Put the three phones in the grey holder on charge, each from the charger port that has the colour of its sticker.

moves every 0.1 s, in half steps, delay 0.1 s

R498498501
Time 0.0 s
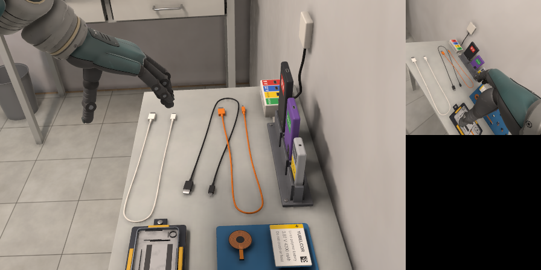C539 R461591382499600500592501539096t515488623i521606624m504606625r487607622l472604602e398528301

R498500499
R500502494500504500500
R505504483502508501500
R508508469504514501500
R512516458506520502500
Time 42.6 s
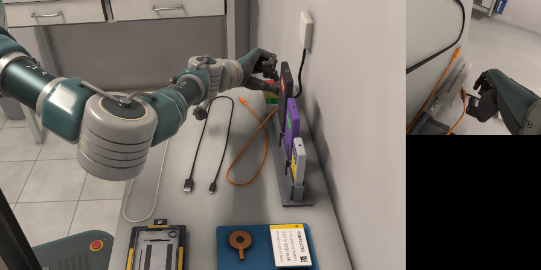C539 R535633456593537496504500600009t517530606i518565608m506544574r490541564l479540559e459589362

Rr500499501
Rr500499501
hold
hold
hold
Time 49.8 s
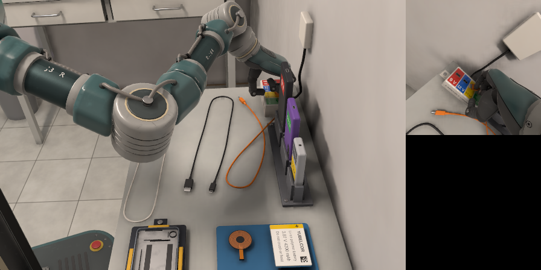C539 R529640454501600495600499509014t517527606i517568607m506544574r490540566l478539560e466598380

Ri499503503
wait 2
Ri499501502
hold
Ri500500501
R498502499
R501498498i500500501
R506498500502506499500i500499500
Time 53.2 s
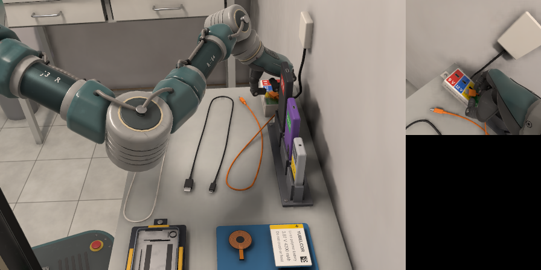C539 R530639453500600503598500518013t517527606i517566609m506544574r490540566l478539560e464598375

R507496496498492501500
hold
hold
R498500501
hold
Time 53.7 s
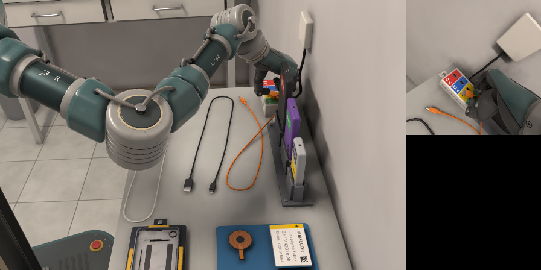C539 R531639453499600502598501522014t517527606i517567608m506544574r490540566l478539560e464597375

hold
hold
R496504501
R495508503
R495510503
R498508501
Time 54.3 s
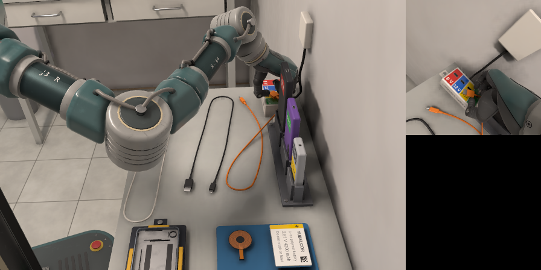C539 R531640453499600502598501522014t517527606i517567608m506544574r490540566l478539560e464598375

R498506501
R498506501
R498506501
hold
R498502501e502494499
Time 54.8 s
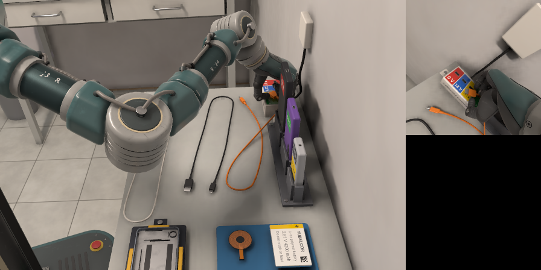C539 R531642453499600502598501522014t517527606i517567608m506544574r490540566l478539560e464599375

R498502501
R498504501
Ri500501500
R498498501
Ri500501501
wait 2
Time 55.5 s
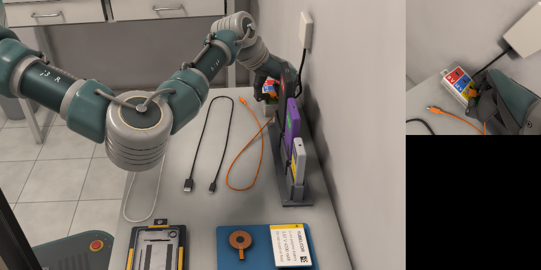C539 R531642453499600502598501522014t517527606i517567608m506544574r490540566l478539560e464598375

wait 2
Rt501503500i500498500
R496500501t500505500i500495500
hold
Rt500503500i500495500
Ri501495500
Rt501501500i501495500
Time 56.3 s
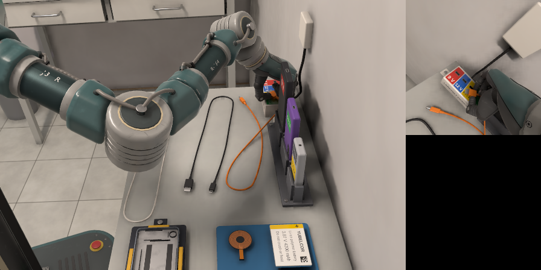C539 R531642453499600502598501522006t517531606i518562608m506544574r490540566l478539560e464598375

Rt500498500i500499500
Rt500502498i500498498m500500498r500500498l501500499
Rt500505497i500496497m500500497r500500497l501500497
Rt501507497i501495497m500500497
Ri501493498m500500497r500500497l501500497
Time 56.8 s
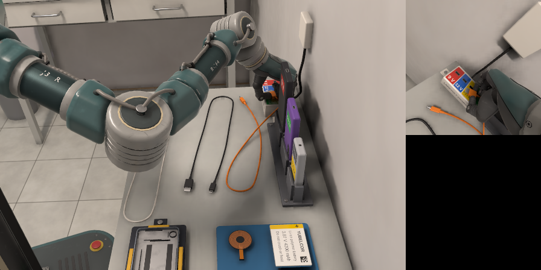C539 R531642453499600502598501522004t518533605i518560607m507544572r490540564l479539557e464598375

Rt500506498i501492497m500500497r500500497l501500497
Rm500500497
R498496501t500507497m500500497r500500497l500500498
R496494507501504498500m500500497r500500497l500500498
R493494517501510498500
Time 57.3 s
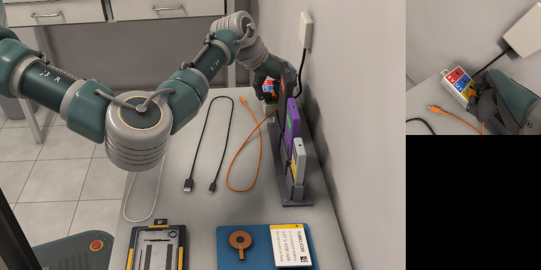C539 R531642453500600502598500521004t518533606i518560608m507544567r491540560l479539554e464598375

R489496526502516501500m500500497r499501497l500501498
R489496532504520501500
R492498535504522501500
R498502537504522499500i502491496m500501498r500501499l500501499
R504502532502520499500
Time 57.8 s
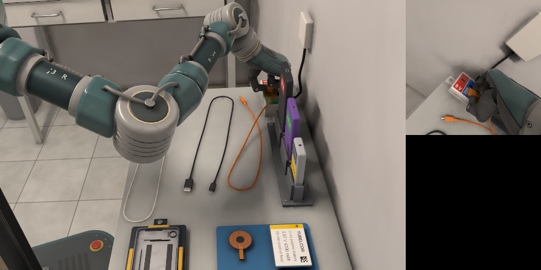C539 R530642462500600505600500503004t518533606i518560608m507544564r490541557l479540552e466600384

R505502526502516501500
R503500518502510501500r500502499l500501500
R501502511501506498500
hold
R497502503500500500500
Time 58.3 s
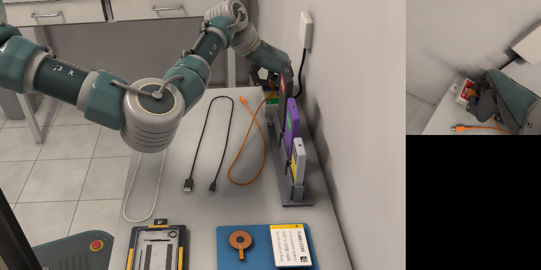C539 R531642466501600506600499494004t518533606i519560608m507545563r490543556l478542551e468601389

R498502501
hold
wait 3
R498498501
R496498501
R494498500
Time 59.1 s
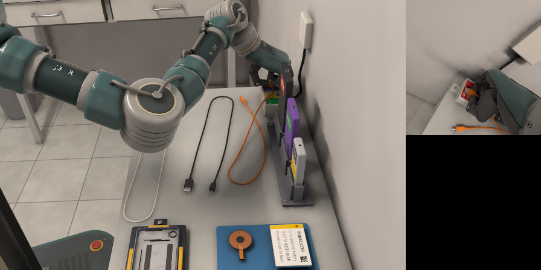C539 R531642466500600506600500494004t518533606i519560608m507545563r490543556l478542551e468601389

R492498500
hold
R495500503
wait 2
Rt500505498i501493496
R498498501t500502500i500498499
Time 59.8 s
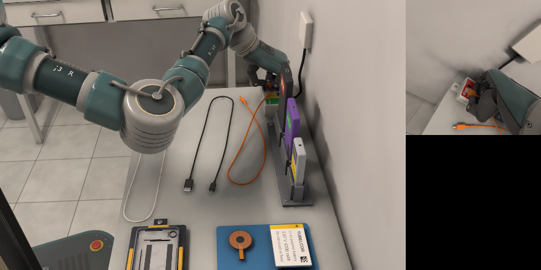C539 R530642466501600506600500494004t518533606i519560608m507545563r490543556l478542551e467602389

Rt500499500i500501500
Rt500498500
Rt500498500i500502500
Rt500497500i500503500
Rt500497500i500504500
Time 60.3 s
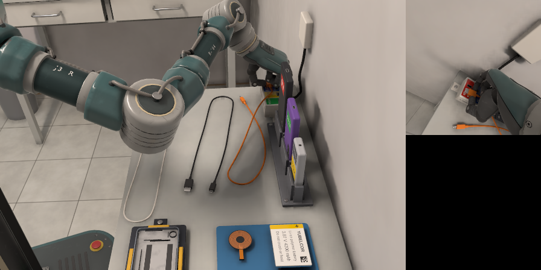C539 R530642466500600506600500494008t518530606i519562608m507545563r490543556l478542551e467602389

Rm500500501
Rt500499500
Ri499501500m500499504r500498504l500499501
Rt500501500m500500506r500499503l501498505
R497498497508498500500i499500499m500500506r500498507l500499504
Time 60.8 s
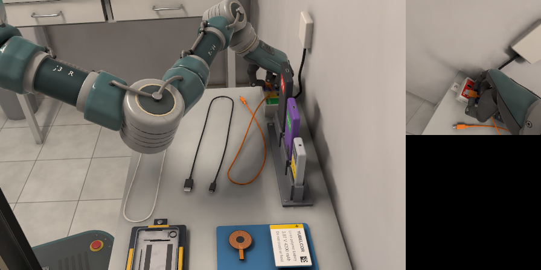C539 R530642466500600506600500494011t518528606i518565608m507544566r490542559l478540553e467602389

R496498493517496498500m500499505l500499503
R497500489525494499500m500499504r500499505l500500502
R497500489529494500500m500499504r500500502
R497498489527494499500r500500502l501500502e479506455
R497498489525494499500r500500502
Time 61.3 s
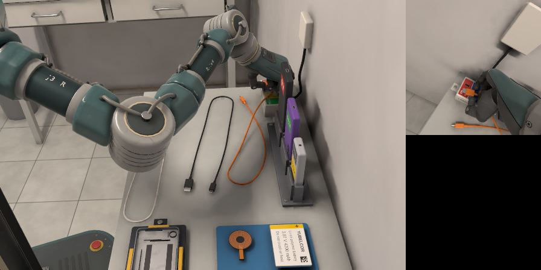C539 R530642464500596528600500499010t518529606i518565607m507543574r490541564l478540557e463604379

R498500493519496499500l500500502
R499500496513496499500
hold
hold
Rl501499501
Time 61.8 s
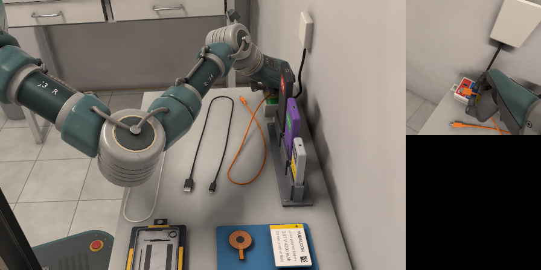C539 R530642463499593537600500502010t518529606i518565607m507543574r490540566l478539559e460605374

hold
R498498501500498500500
R498498499500488500500
R499498498500480500500
R499498498500484500500
R498498501
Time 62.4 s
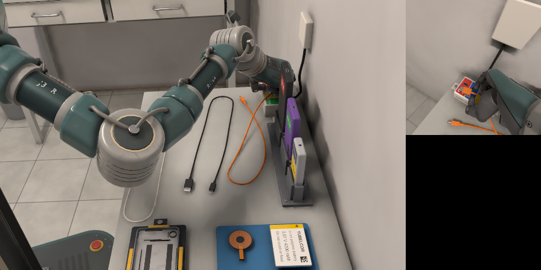C539 R530642462495593537599500512010t518529606i518565607m507543574r490540566l479539560e460604373

hold
hold
R497502503t499503500i500498500
R497506503t499505500i500495500
R496506501
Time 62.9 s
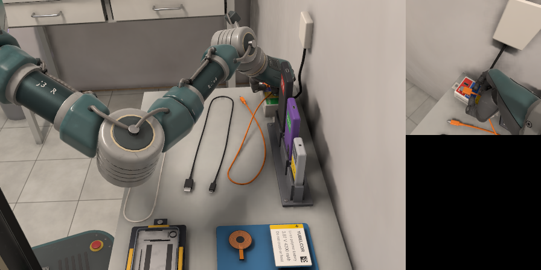C539 R530642463495593537599500513007t518531606i518563608m507543574r490540566l479539560e460604373

Rt500503500i501495500
Ri501495500
Ri501495500
Rt500499500i500499500
Rt500504498i501495498m500500498r500500498l500501498
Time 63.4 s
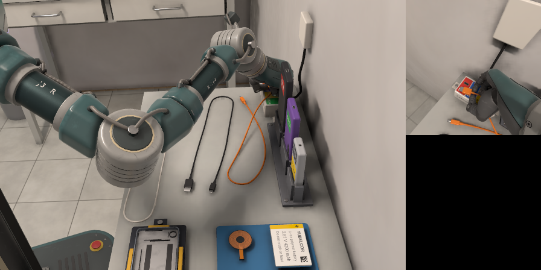C539 R530642463495593537599500513001t518534606i519557607m507543574r490540566l479539560e460604373

Rt500509496i501492495m500500497r500500497l500500497
Rt501510496i502491495m500500497l501500497
R498502501t500510496i501491496m500500497r500500497l501500497
Ri501493497m500500497r500500497
Rt500508497m500500497l500500498
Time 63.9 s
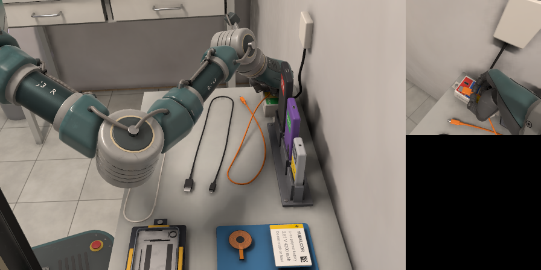C539 R530643463495593537599500513000t518538605i519553606m507543569r490540562l479539555e460604373

Rt501509496i502492496m500500497r500500497l500500498
R496496501499498498500t501512494i502489494m500500497l500500498
R487482503494492492500t502515492i503487492m500500497r500500497l500501498
R482468503488486484500t501512494i502489494m500500497r500501497l500501498
R483462502480478474500t500508497i501493497
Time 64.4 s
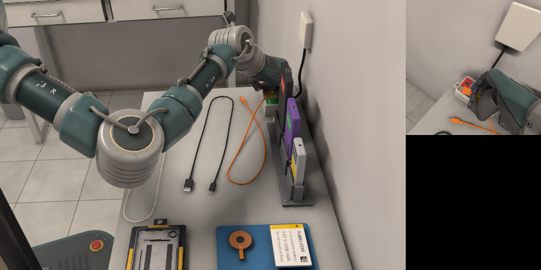C539 R528639463499594533598495518000t518539605i519552606m507543565r491540558l479540552e460603372

R484466500476470468500t500506497i501494497m500501498l500501499
R488468499472468467500t500507497i501493497r499501499l500501499
R490470499472468467500t501508496m500501499
R492474500470468465500e502476486
R494476498470468465500r500502499l500501500
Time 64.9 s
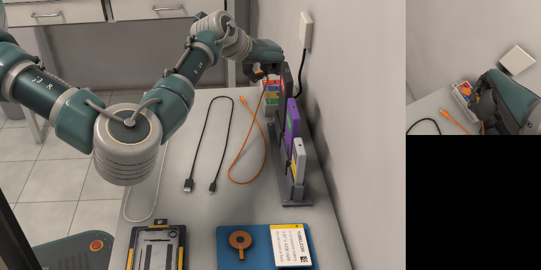C539 R526631461522597511584475549000t518538606i519552608m507544563r490542556l478541551e460598368

R494478498470470465500
R495480496470472465500
R495482496468472466500
R497482497468472466500
R499484496468472464500
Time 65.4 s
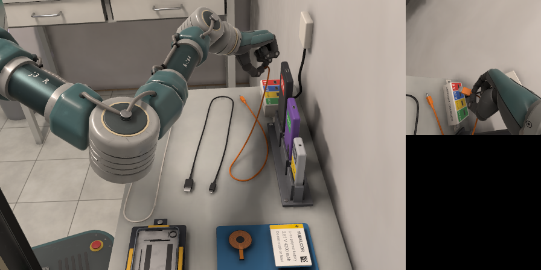C539 R527626460551586494557471577000t518538606i519552608m507545563r490543556l478542551e460594365

R499486496468472464500
R501486496466474464500
R501488496466474464500
R502490494466474464500e495484486
R504492493468476464500
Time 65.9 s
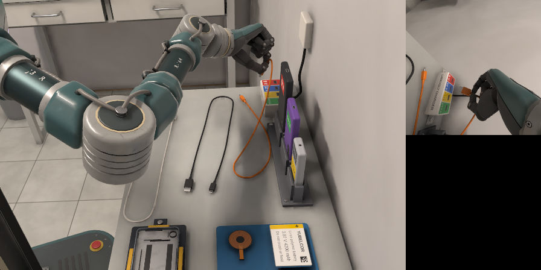C539 R529622458579560488527483595000t518538606i519552608m507545563r490543556l478542551e459590362

R505494495470478467500
R507500496473482472500
R511502497481486478500
R511502499489492487500
R504502499
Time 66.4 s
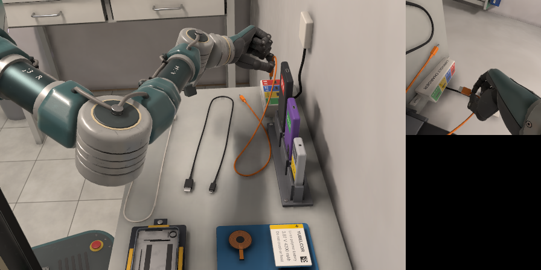C539 R532621456592538491510499599000t518538606i519552608m507545563r490543556l478542551e458590360

hold
R498498501500500500500
hold
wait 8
R499512502499500498500
R504524501499500496500
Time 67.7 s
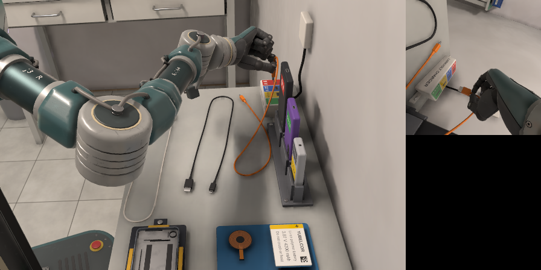C539 R533622456592537491510500599000t518538606i519552608m507545563r490543556l478542551e458590361

R508536502502500494500
R510540503502500492500
R508534502
R506524500501502496500
R502512501
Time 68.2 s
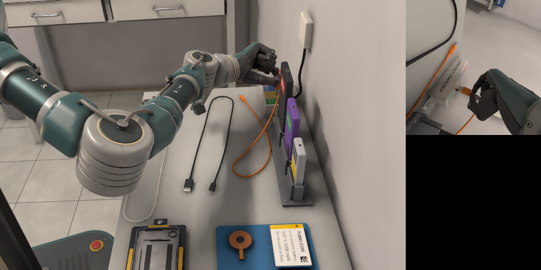C539 R536631456594533491510498599000t518538606i519552608m507545563r490543556l478542551e457598363

hold
R498498501
R498500501
R498502501
R498502501
R498504501
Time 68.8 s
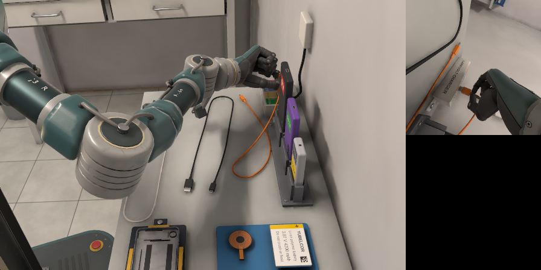C539 R536632457594533490511498599000t518538606i519552608m507545563r490543556l478542551e457599363

R498506501
R498506501t501510495i502491495
R498508501t501511494i502490494
R498508499t502513492i503488492
R498508499t502515491i503487491
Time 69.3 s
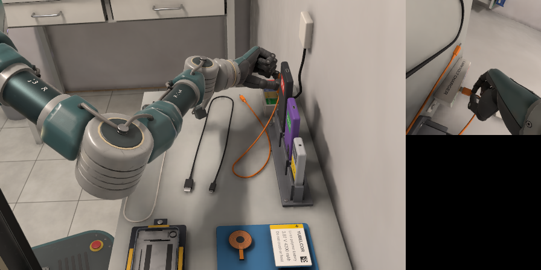C539 R536632457594532491511498599000t517539606i519552608m507545563r490543556l478542551e456599363

Rt503516490i503485490
Rt503518489i504484489
hold
hold
hold
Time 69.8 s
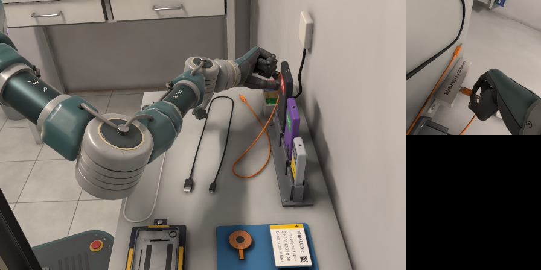C539 R536632457594532491511498599000t516539606i519552608m507545563r490543556l478542551e456599363

R497510497504500499500t504518488i504483488
R497514497506500500500
R497516497506500502500
R497520497
R497522497e498504499
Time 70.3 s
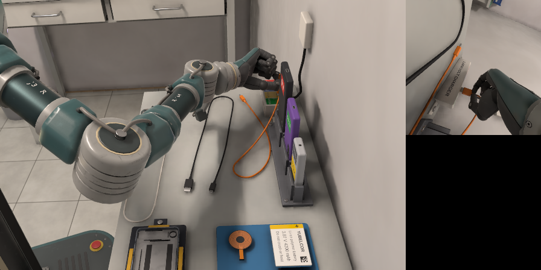C539 R536633457594532492511493599000t516539606i519552608m507545563r490543556l478542551e455601363

R496522499e500502500
R496522499498500501500
hold
hold
R493524496501500502500
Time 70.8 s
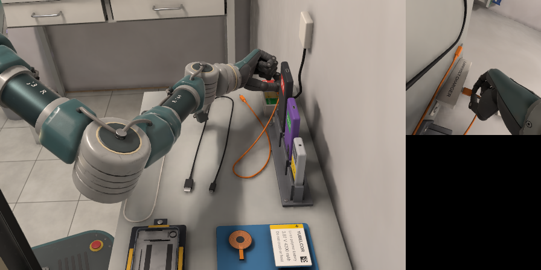C539 R536633457595532492510493599000t516540606i519552608m507545563r490543556l478542551e456601363

R491528495506500502500
R491532495
R494528498501500502500
R494530498
hold
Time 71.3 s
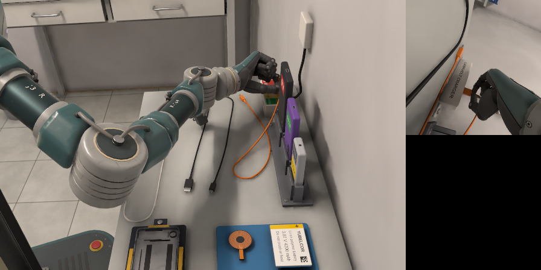C539 R536634456595531493510489599000t516540606i519552608m507545563r490543556l478542551e454603363

hold
R496514499498500501500t504515492i503485492m500500501r500500501l500499501
R498502499498500499500t501499505i499502505m500499505r500499502l501498503
R496498501t499478513i497523512m499499510r500499505l501498506
R494498500500500500500t497470512i496534512m499500507r500498505l501498507
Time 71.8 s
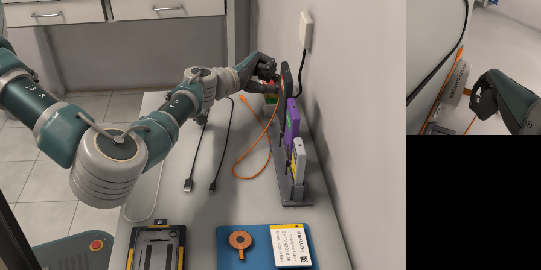C539 R535634456595531493510490599000t516539609i519553611m507544566r490543557l478541553e454603362

R485498502t499468508i497536507m500500503
R472492503i499517501m500500503r500500502l500499503
R462490504505504504500t501493501i500504500m500500503r500500502
R457488505512508510500t500499500
R455488506519516520500t500501500r500500502
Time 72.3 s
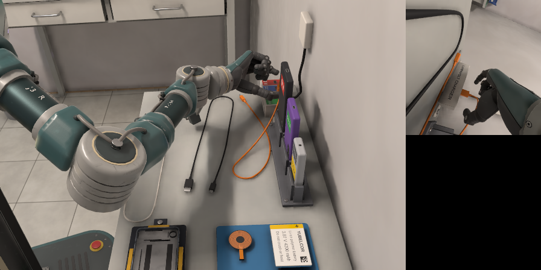C539 R530633457594534493512487598045t515505620i515588621m506543574r490541563l478539559e452603360

R457488507527524528500r500500502
R460490510530526533500t501500500e505506512
R462494508532528534500r500499501e507504512
R467494506532528536500r500499501e505508514
R467498506529528537500e504514516
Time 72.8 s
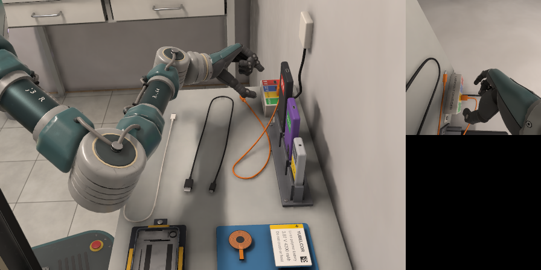C539 R519632458578561486539470587044t515506620i515587621m506544574r490541565l478539559e453605363

R469500506527530537500e507512519
R474502505527530537500
R476502506525530536500
R474504503523530537500
R476506504522530539500
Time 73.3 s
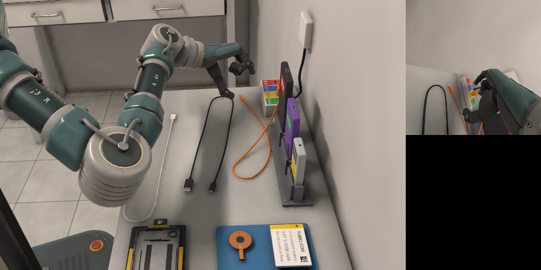C539 R511633459548587487571470563044t515506620i515587621m506544574r490540566l478539559e455609369

R478510504520532541500
R478514504518532540500
R480516505516532542500
R483518502512530541500
R484522504507528535500
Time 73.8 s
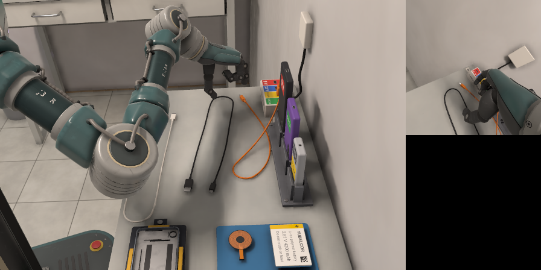C539 R504637460509599495593493535044t515506620i515587621m506544574r490540566l478539559e457613376

R489526503503520526500
R491526502502512515500
R494516500
hold
R498498501500500500500
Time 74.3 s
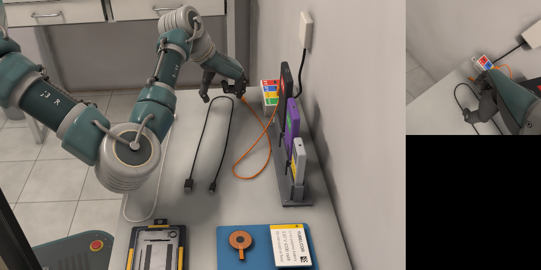C539 R501643460492600498597508522044t515506620i515587621m506544574r490540566l478539559e457615379

hold
hold
R498500501
R499504502
R499508502
R498510501
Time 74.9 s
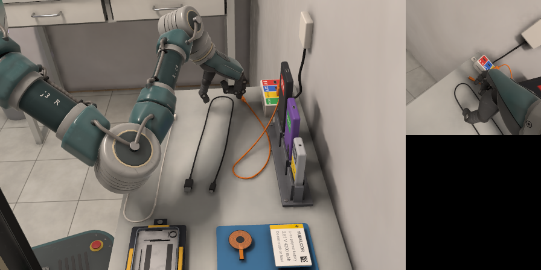C539 R501644460492600498597508522044t515506620i515587621m506544574r490540566l478539559e456615379

R498510499
R498508499
R498506501
R498506501
R498504501
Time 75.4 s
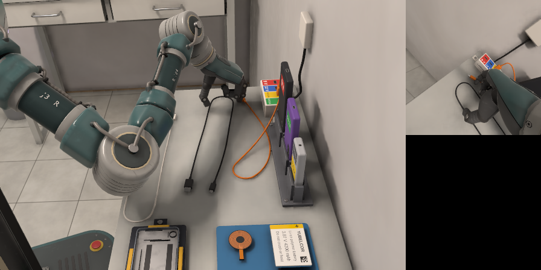C539 R501646460492600498597509522044t515506620i515587621m506544574r490540566l478539559e456616379

R498502501
R498502501
R498504501
hold
R498498501
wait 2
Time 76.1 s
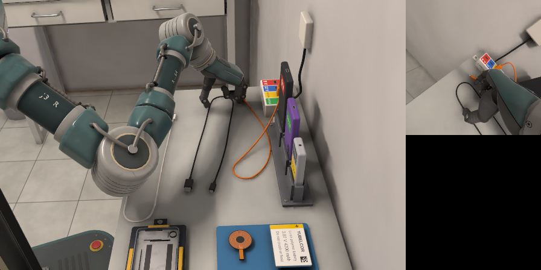C539 R501647460492600498597508522044t516506620i515587621m506544574r490540566l478539559e456616379

hold
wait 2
R494498500
R490498499
R484498498499502502500
R480500499
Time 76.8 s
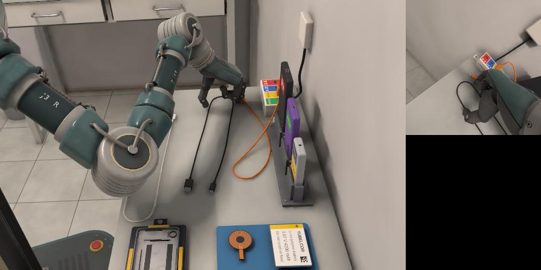C539 R500646460491600498597509522044t515506620i515587621m506544574r490540566l478539559e455617378

R473500501500500500500
R469500500
R468498497
R468498497
R471500500
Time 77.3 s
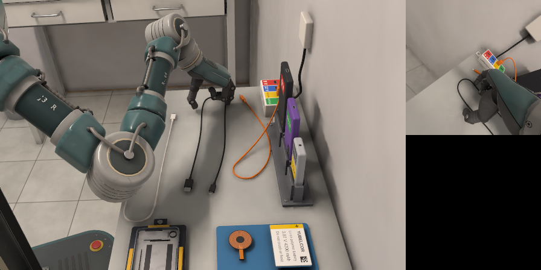C539 R492646459491600498597509522044t515506620i515587621m506544574r490540566l478539559e453618376

R477500500
R485494500
R496488501
R508480502
R520476503
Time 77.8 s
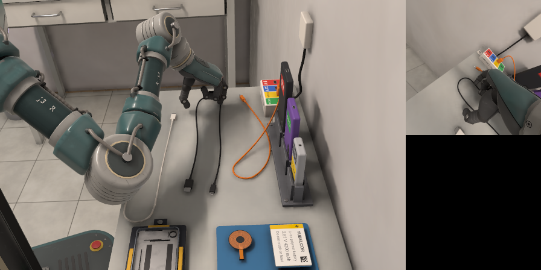C539 R490644459491600498597509522044t515506620i515587621m506544574r490540566l478539559e453618376

R536476504
R550480506
R559490506
R557498505
R545506502
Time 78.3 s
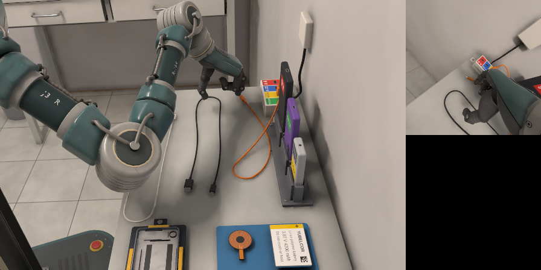C539 R504641460491600498597510522044t515506620i515587621m506544574r490540566l478539559e457615380

R531510502
R514510502
R504506501
R499502502
hold
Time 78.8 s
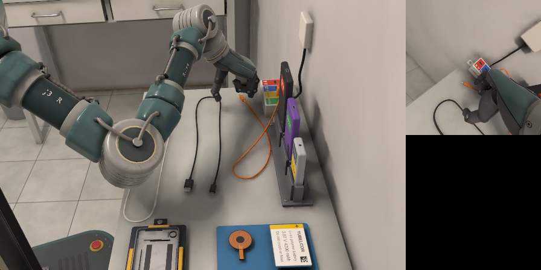C539 R508643460491600498597509522044t515506620i515587621m506544574r490540566l478539559e458615381

hold
R498500501
hold
R498506501
R498512501
R498514501
R496512501
